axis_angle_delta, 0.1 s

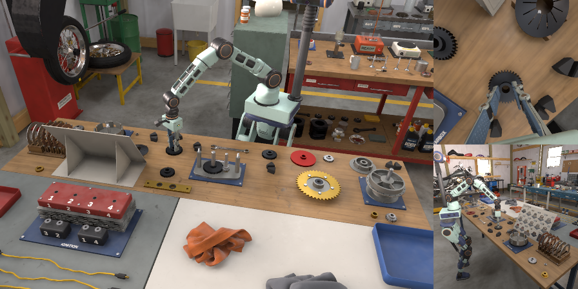R 511 -323 36, -1 0 -100, -26 -96 1, 32. Base. Camera 1726 580 1111, -72 -38 -58, -48 87 3

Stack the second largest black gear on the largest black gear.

position: 0.0 0.0 0.2; gripper: 0.0
